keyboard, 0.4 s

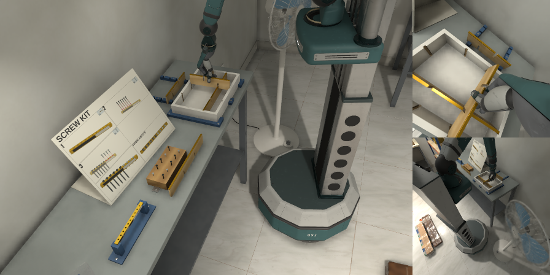R -41 909 1303, 47 84 -28, -74 55 40, 0, tips 39 60 115, 19 44 117, 5 43 114. Base. Camera 1837, -6 70 71, 100 8 0

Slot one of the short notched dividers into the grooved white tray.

> a2 f7 s4
